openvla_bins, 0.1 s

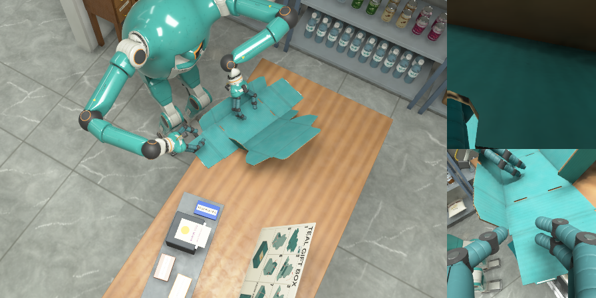R -106 -51 1720, 70 -23 68, 48 85 -20, 33, tips 0 -26 145, 12 25 146, -12 24 147. L 109 -165 1819, 37 80 48, 70 -58 42, 60, tips 0 39 146, 12 -38 147, -12 -38 147. Base. Camera 1572, 4 -44 -89

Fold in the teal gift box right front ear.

127 120 136 120 127 117 67 128 128 128 128 128 128 128 128 128 128 128 128 128 128 128 124 128 128 128 128 128 128 128 128 128 128 128 128
